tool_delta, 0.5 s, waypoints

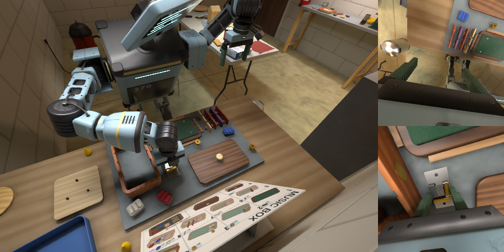R -57 647 336, -1 100 1, 91 0 43, 45. L 211 378 715, 0 100 0, -89 0 -45, 110. Base. Camera 681, 3 76 65, 100 -3 0

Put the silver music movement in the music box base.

R512512464500500500490
